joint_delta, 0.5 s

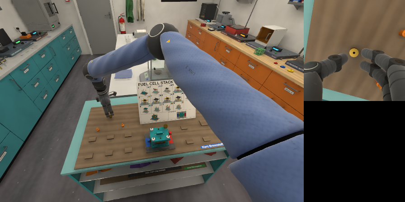R joints 100 -13 -123 68 -60 21 -29, 800 268 71, 0 0 -100, -93 -38 0, 26, tips 0 -25 177, 15 24 178, -15 24 178. Torso joints 778. Base. Head -4 42. Camera 142 -5 760, 74 -5 -67, -6 -100 0

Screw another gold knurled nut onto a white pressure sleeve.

R478500519484480474471499t500499500i500500500m500500500 B500500500 E499500
